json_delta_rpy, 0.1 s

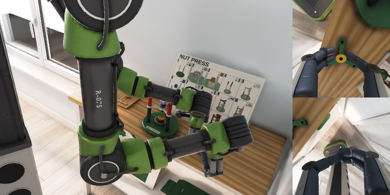R 422 -256 119, 0 0 -100, -28 -96 0, 0, tips 0 -4 128, 12 4 130, -12 5 130. L 536 -65 52, 0 0 -100, 74 67 0, 30, tips 0 24 146, 12 -23 146, -12 -23 146. Base. Camera -88 -629 770, 47 70 -55, 85 -52 7

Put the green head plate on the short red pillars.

{}
